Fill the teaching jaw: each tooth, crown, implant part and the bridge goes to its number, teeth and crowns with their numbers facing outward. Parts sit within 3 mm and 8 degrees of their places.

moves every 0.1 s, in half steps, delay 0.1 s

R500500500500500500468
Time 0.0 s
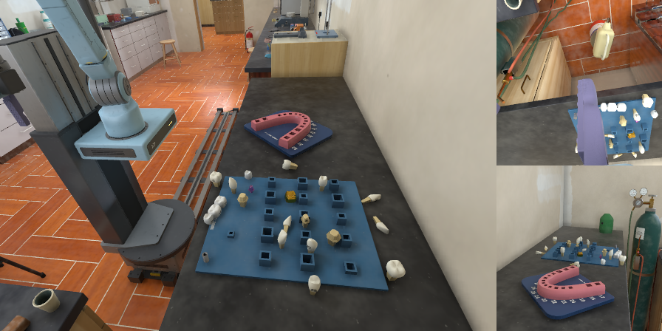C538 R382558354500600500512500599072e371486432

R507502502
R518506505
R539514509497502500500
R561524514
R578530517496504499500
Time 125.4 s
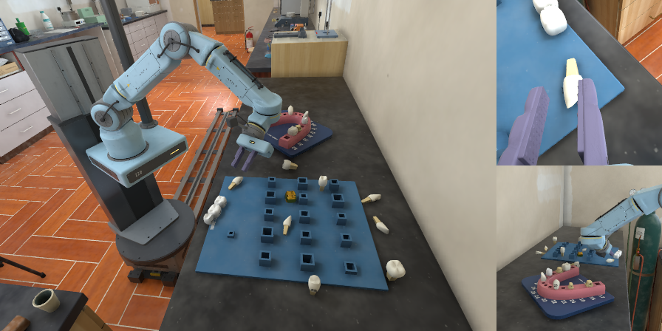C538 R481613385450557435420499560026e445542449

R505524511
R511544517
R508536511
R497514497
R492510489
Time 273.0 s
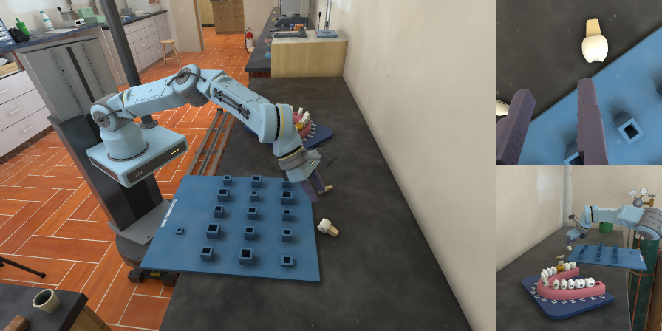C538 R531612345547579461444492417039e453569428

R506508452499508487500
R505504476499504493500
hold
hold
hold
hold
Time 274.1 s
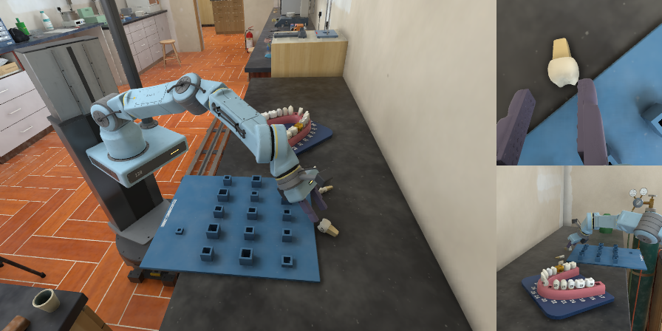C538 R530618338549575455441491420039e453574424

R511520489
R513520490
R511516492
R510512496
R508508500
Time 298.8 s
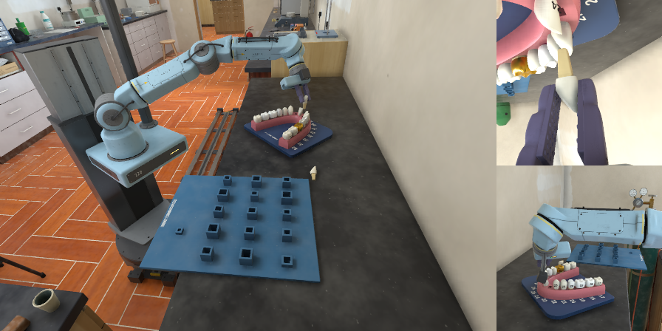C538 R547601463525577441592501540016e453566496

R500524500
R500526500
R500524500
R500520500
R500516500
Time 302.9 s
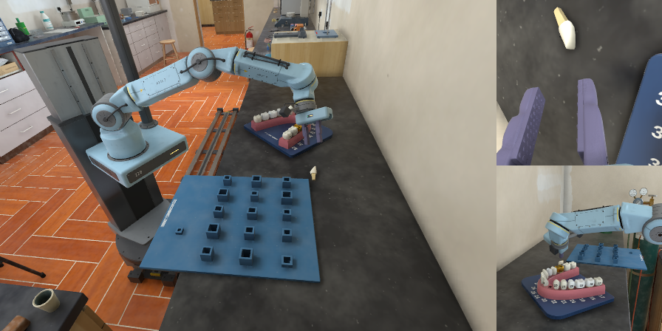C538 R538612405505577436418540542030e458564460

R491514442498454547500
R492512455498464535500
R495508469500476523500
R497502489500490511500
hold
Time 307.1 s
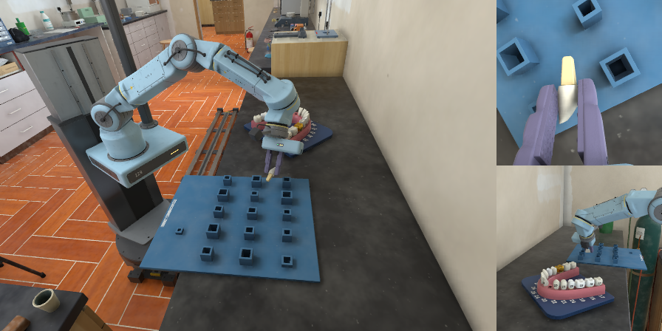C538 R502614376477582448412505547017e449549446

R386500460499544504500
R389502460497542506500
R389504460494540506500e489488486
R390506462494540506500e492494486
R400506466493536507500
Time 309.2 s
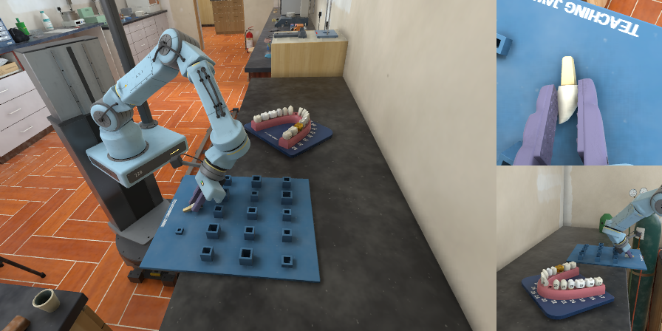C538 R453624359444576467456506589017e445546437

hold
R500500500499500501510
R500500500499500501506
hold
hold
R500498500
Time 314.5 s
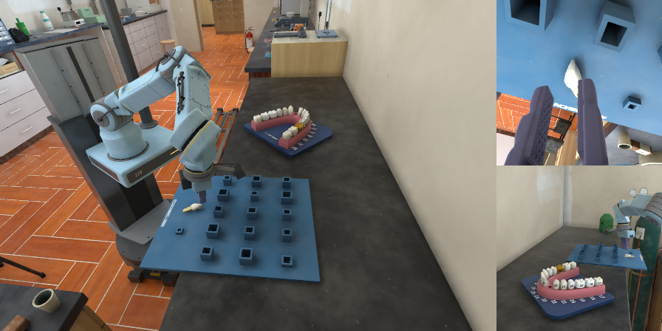C538 R462615355488598513535517408022e447556427

R487508498504498499500
R476514495507498499500
R480516494504498499500
R494518500
R499522504
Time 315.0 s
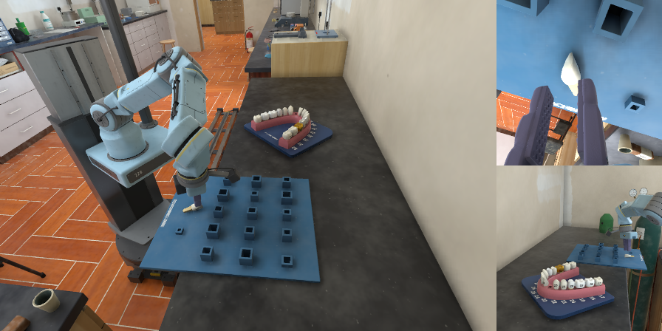C538 R459618354489598516536519409022e446556425

R496524504
R496524504
R499522504
R499516504
R499508504
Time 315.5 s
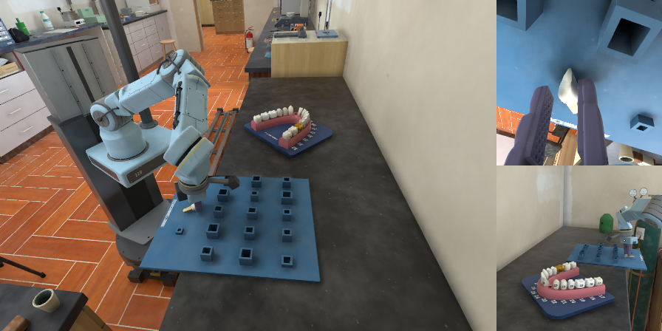C538 R458624355489598516536519409022e448558426

hold
R500500500
R499500499500500500477
hold
R500500500
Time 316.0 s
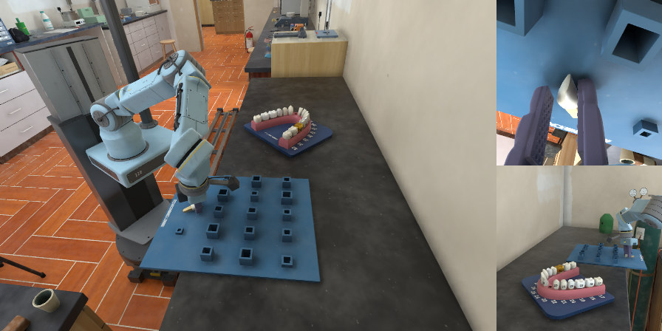C538 R458625356489598516536519409021e448559426

hold
hold
hold
R500496500
R501488501501498499500
R507480510502486493500
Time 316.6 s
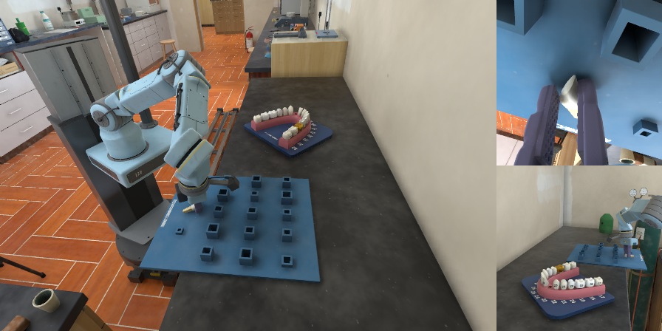C538 R458625356489598516536519409017e448559426

R514474517502474487500
R522472529503456480500
R528472537505442473500e480450525
R532476541502434470500e477448528
R535482544498432469500
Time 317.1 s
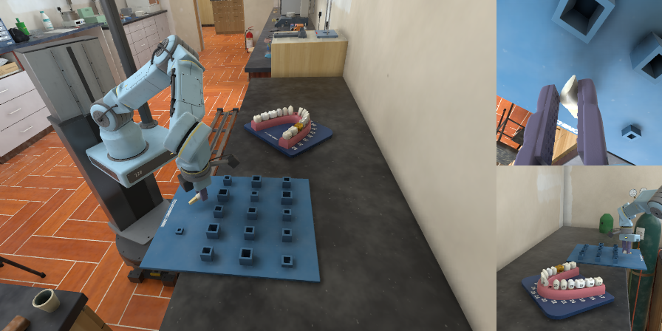C538 R462618362499599517566513426017e444548430

R533484543495432469500
R529488539491432470500
R531492534486432472500
R531492534482432473500
R528494532478430474500e471464519
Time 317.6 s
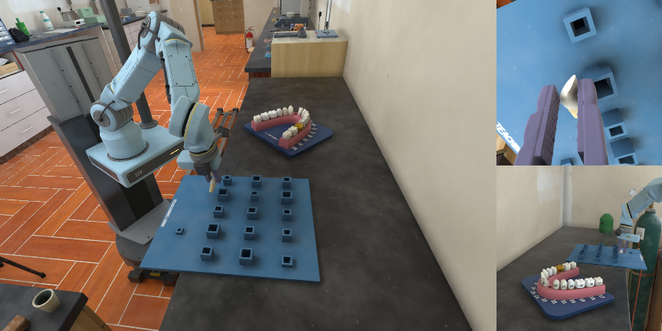C538 R471614373517597515597486482017e436535436

R524496527475434477500e474470517
R524498524471436478500e473470515
R521498522466434480500e472470514
R518498519463436485500
R517498514461438488500
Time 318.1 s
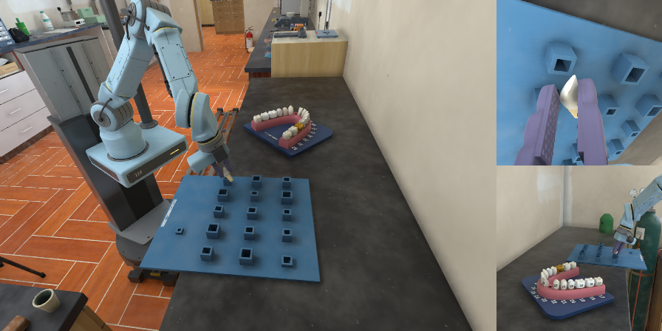C538 R478613380532595505581470550017e428526440

R515496510455438491500
R513496504453440495500
R510498502451440498500
R507498499446442502500
R504496496443444508500
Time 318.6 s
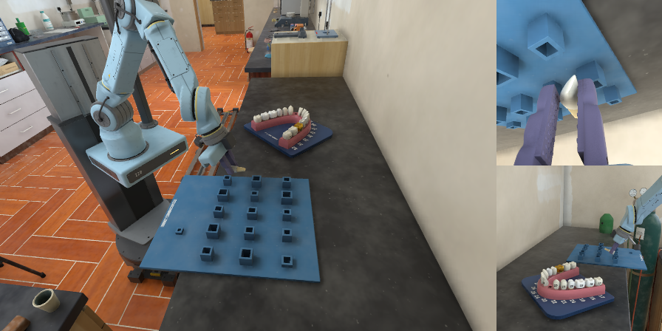C538 R482613383540590487535498593017e421520442

R503496494445448512500
R502496490442450515500
R499496490440452519500
R497496489440454525500
R496496487437456527500
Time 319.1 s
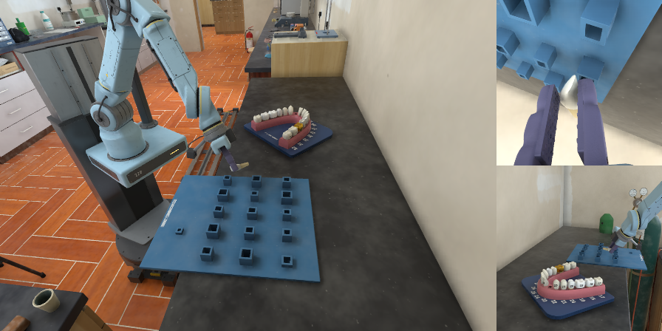C538 R482612381543581460484550585017e418517444

R493496487436460532500
R490496487436464537500e547526571
R489494489437470539500
R487494490437472542500
R486494494436476546500
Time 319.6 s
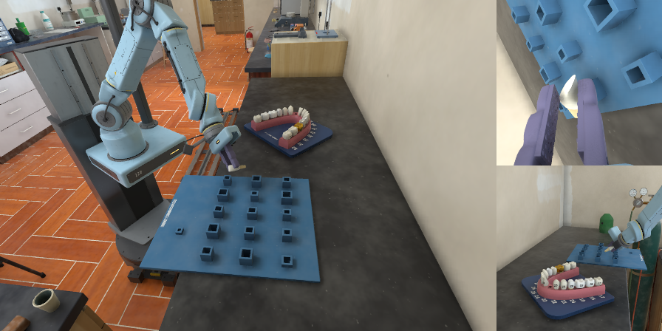C538 R480611377540562432440573532017e428522460

R483494497436480549500
R484492501438484549500
R483492505438488551500e563622608
R484494510441492551500e554632598
R486496511447496546500e543636587
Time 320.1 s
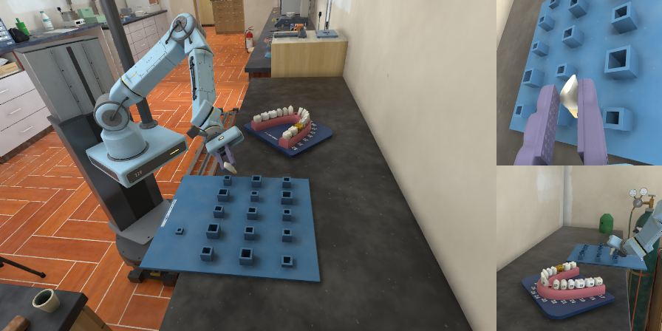C538 R476609377533532411410540481017e445546488

R487500510461500535500
R491504506474502522500
R496504501487502510500
R499502501497500503500
hold
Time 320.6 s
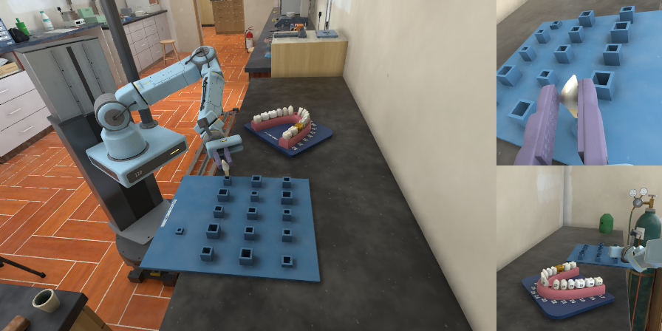C538 R473608379528511405404505472017e452572503

hold
hold
hold
R501506499499498501500
R501512499
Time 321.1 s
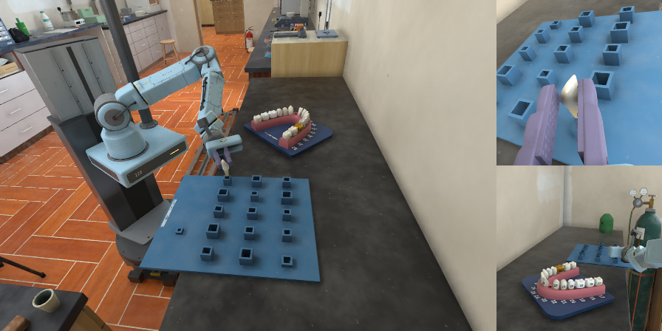C538 R473608379529511405404505472017e452572503

R500514500501498501500
R500514500
R500516500500500500500
R500522500
R500522500
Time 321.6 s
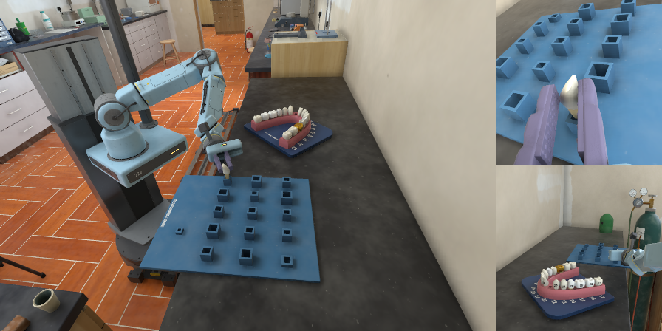C538 R473612379529511405404504471017e453574503

R500520500
R501514499
R501508499
hold
hold
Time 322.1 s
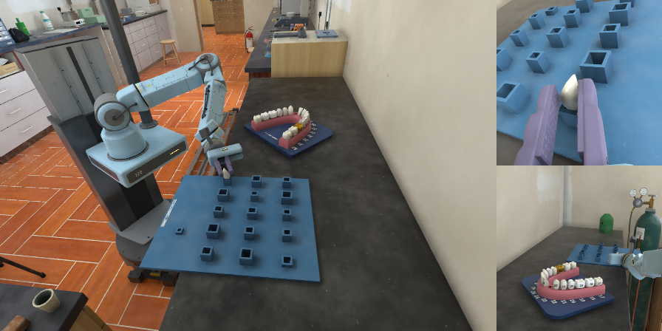C538 R473616379529511405404504471017e454579503

R501502499500500500510
R501502499500500500506
hold
hold
hold
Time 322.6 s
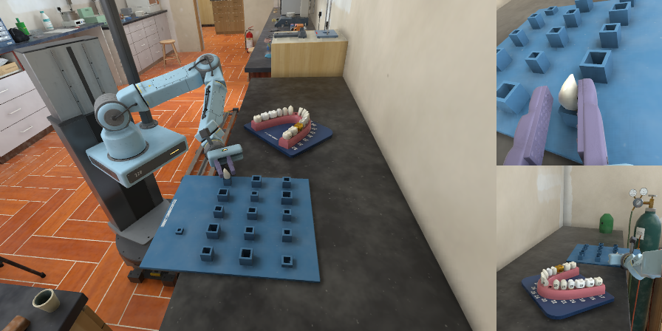C538 R473616379529511405404504471023e454579503

R500494500
R499488499
R499476499
R499466499506498500500
R507466499518496499500
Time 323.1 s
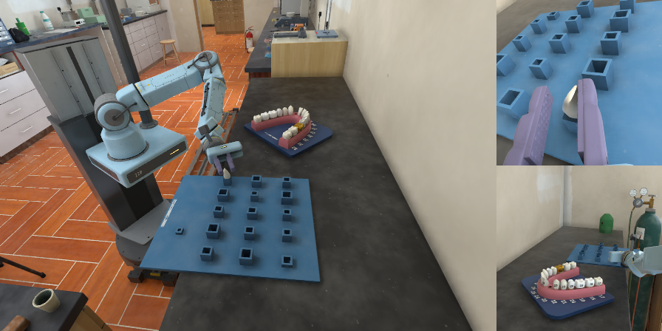C538 R473613379530511405404504471023e453576503

R513472496531494498500
R520482500541492496500e453362440
R523492506551490495500e442362426
R525500512555490497500e432370413
R522500517551492498500e429386407
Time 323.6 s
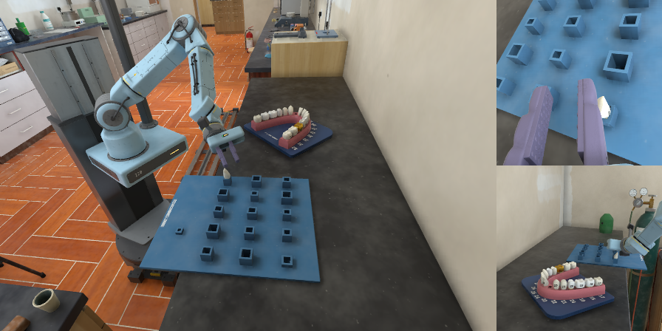C538 R478608380537543417407518468023e443544490

R518502521548492498500e428404406
R518504524545492498507
R515502521540494498500
R511500520535496499500
R508502520531498500500
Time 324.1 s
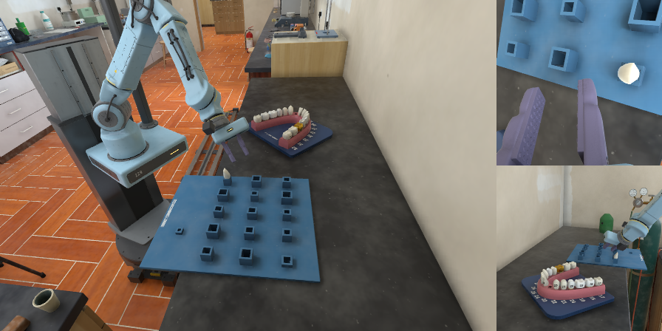C538 R483608385543571444410532472030e424520464

R508502520530496499500
R508502520530496499500
R505502520534498500500e460490427
R504504521537500503500e467496434
R503502520538500505500e477502442
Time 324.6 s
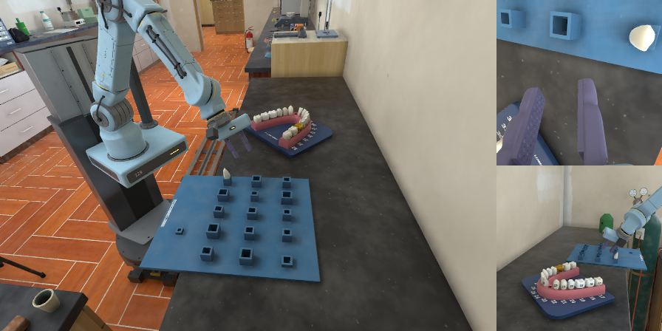C538 R485608391543584468410539481030e411514443

R501502521538498505500e484504452
R496504513541502510500
R482504495546506522500e497520439
R468502473543510530500e498528429
R453502443529516541500e512534438
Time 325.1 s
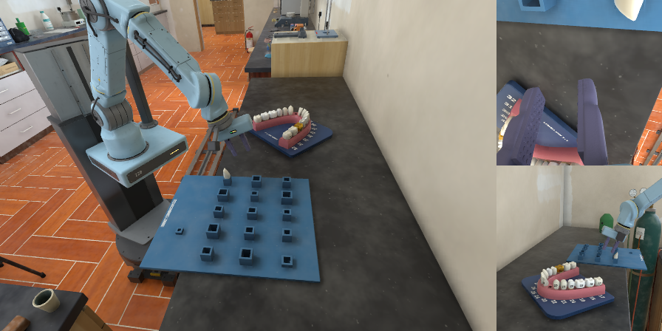C538 R482608393531595501405531497030e408516429

R446504424515518547500e528538454
R457506433505512537500e529532472
R471506453500508523500
R486504477498504513500
R496504493
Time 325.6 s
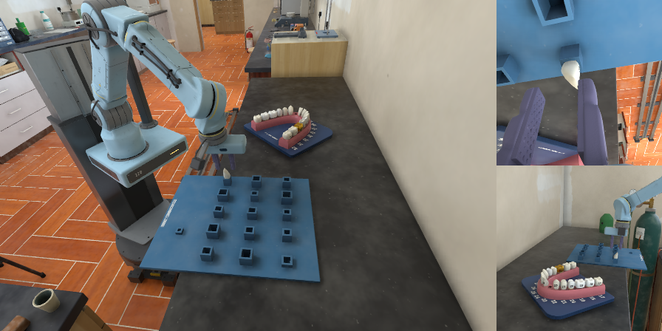C538 R472609378503600509401502511030e412523418

R499502499
hold
R500502503
R503508514
R504514521
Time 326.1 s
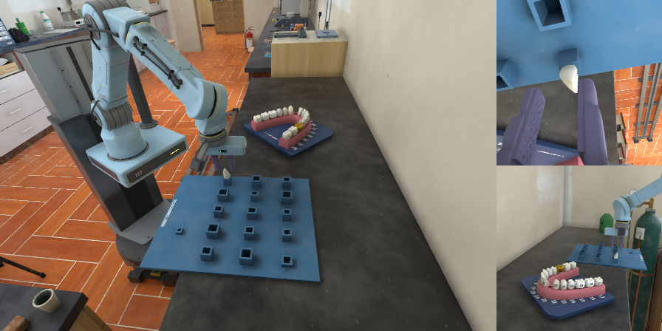C538 R472609378501600509401500511030e413524418

R501516516
R500518506
R500522500
R501524501
R500524503
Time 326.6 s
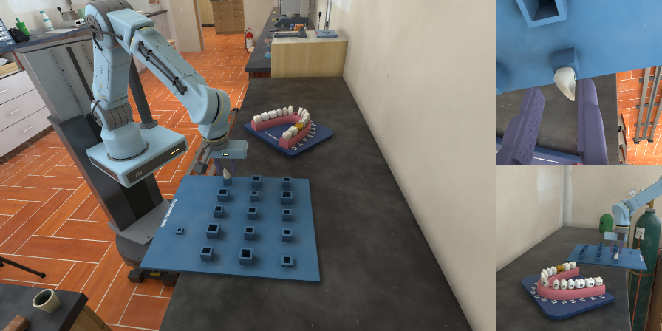C538 R472615381501600509401500511030e414524418

R500520503
R504516501
R506510500
hold
hold
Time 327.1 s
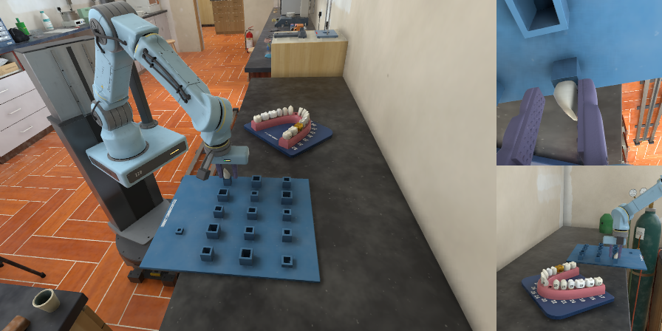C538 R473619381501600509401500511030e416526417

R500498500499500501470
hold
R500500500500500500500
hold
hold
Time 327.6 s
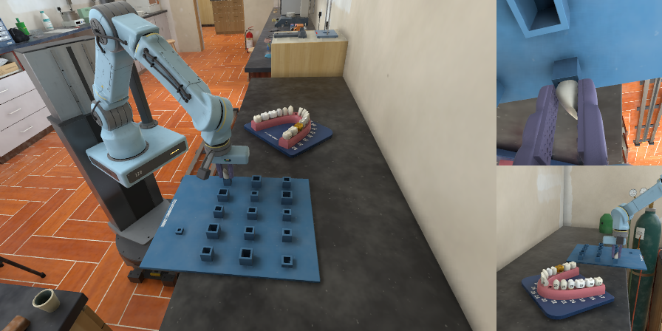C538 R473619381501600508401500511017e416526418

R500500500
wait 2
R500496500
R500488500
R500474500
R503466506500502500500
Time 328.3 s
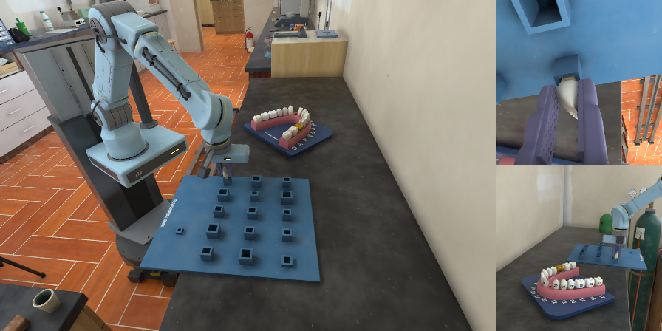C538 R473617381501600509401500511017e416526418

R512462519500510500500
R526464536499520501500
R543472559499534501500
R558482577499544501500
R565486587497552503500
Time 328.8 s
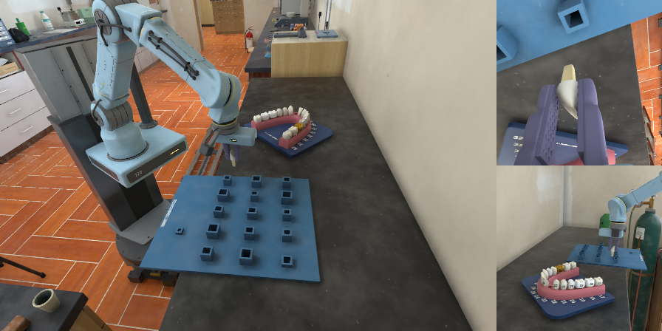C538 R480608391502600508405500530017e416523425

R569486594497556503500
R568486596499554501500
R568488596497554500500e537510567
R571488596497556500500e540514570
R572486597499556499500
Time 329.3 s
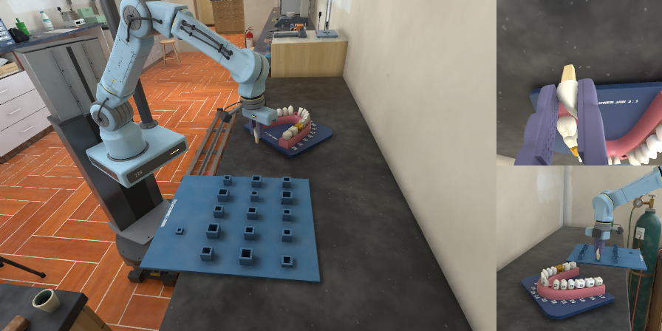C538 R499604417504600504432500574017e426524441

R571486596499556499500
R568488596500556500500
R571490596500556500500
R571492596500556497500
R569494594500556497500
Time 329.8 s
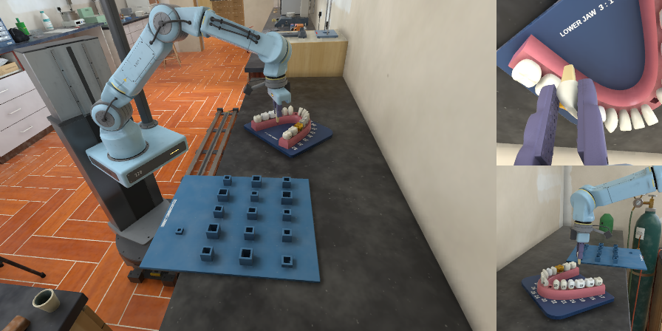C538 R519601444505600501480500598017e437531458

R568494593500554497500
R564498589500552497500
R560500581500548497500
R547500563501536496500
R531502540501524499500
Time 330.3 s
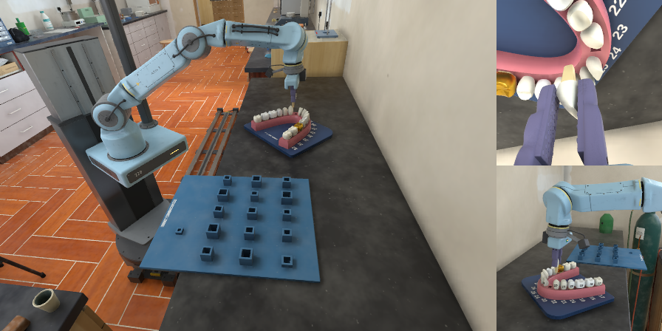C538 R536599468507600497528501596017e450549472

R514500517501512499500
hold
hold
hold
R500500500
hold
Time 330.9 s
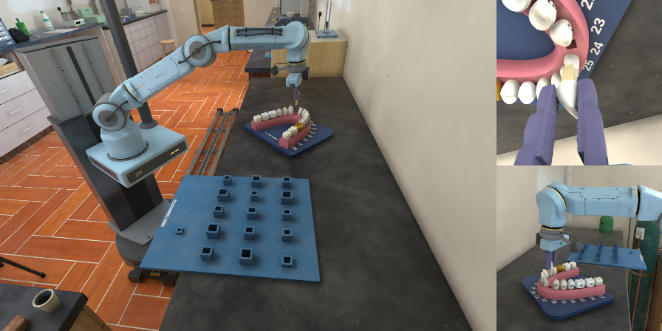C538 R539600471508600497535500594017e454556474

R500504500
R500516500
R500524500500498500500
R500528500
R500526500
R500528500
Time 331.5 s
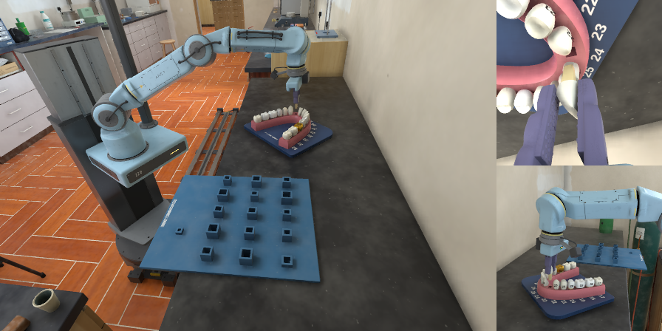C538 R539604471508600497535500594017e453555475

R500524500
R500518500
R499516499
R499518499
R500518500
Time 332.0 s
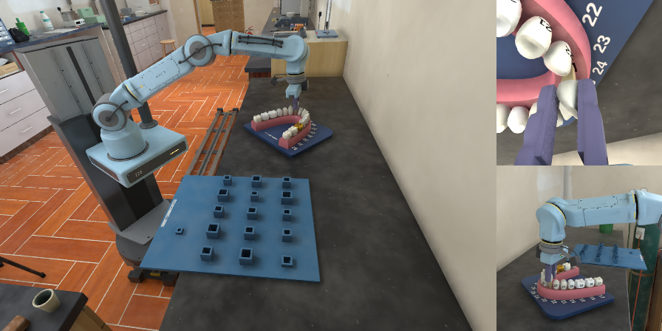C538 R539610471508600497535500594017e453556475

R500520500
R500518500
R500514500
R500508500
hold
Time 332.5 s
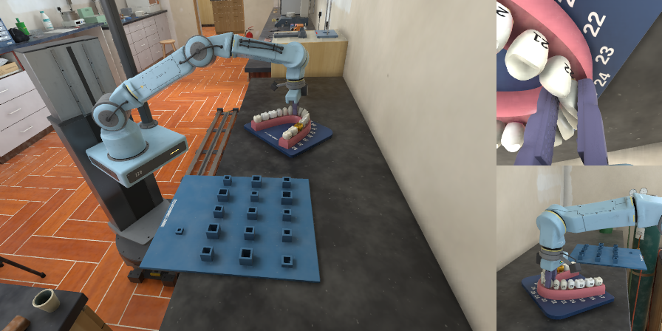C538 R539615471508600497535500594017e454556476

hold
R500502500500500500510
R500502500500500500508
hold
hold
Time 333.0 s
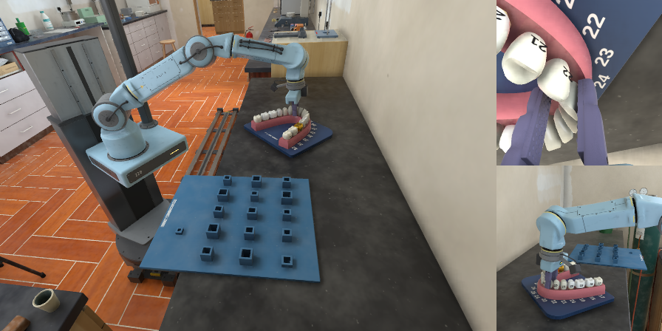C538 R539615472509600497534500594027e454556476

R500498500
R501494501
R501482501
R501468501
R494458491
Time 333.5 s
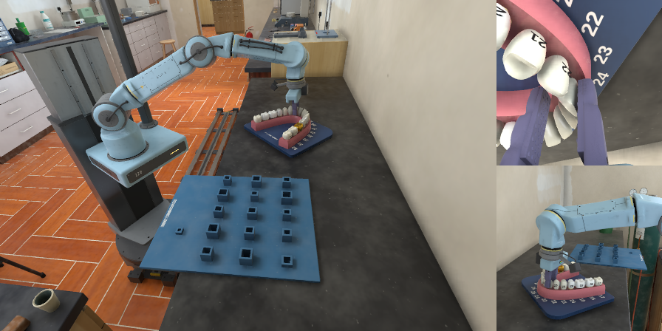C538 R539614472508600497535500594025e454556476

R483460471500498503500
R468470444500496503508e476454484
R455486419501494501500
R443498402501494501500
R438504390500494503500
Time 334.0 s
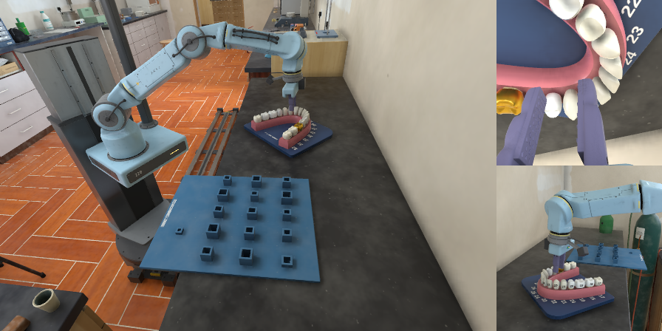C538 R533605461507600498532500595032e449546472

R437506392500494503500
R437506392500494503500
R438508390500494503500
R437506389500494503500
R437506392500494503500
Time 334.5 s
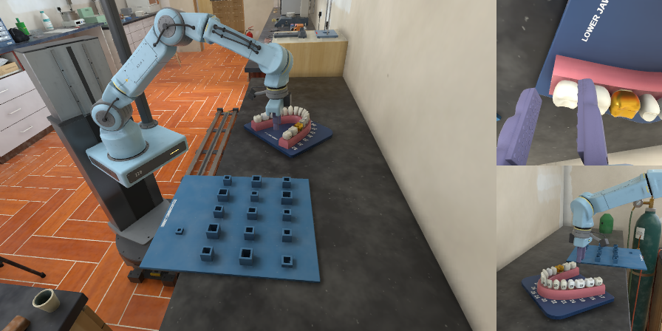C538 R515607430505600499526500596033e439533457

R438506390500492503500e478486452
R437508389500492503500
R438508390500494503500
R439508392500494503500
R438508390500494503500
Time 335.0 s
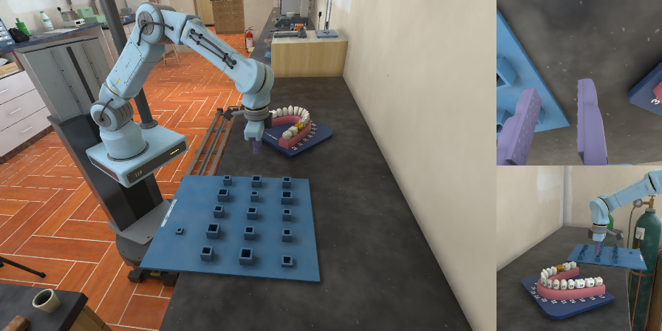C538 R498609400503600499520500598033e433529442

R437510392500494503500
R438512390500494503500
R439514392501494501500
R441514396501494501500
R448514409499494501500
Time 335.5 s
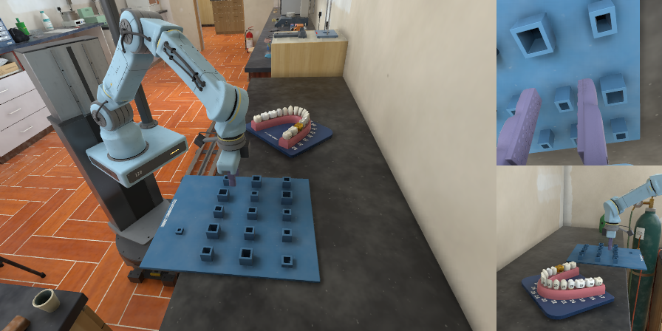C538 R481612370501600500514500599033e427532424

R464510437499496501500
R479504464
R490502484
R499502499500500500500
R501500501
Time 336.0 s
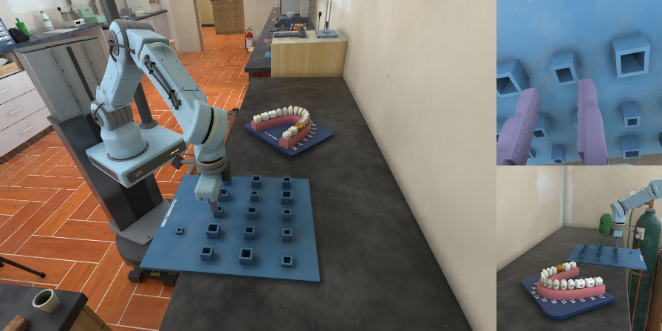C538 R472614355500600500511500599033e425535414

hold
R500506500
R500522500
R500534500e513514499
R501536499
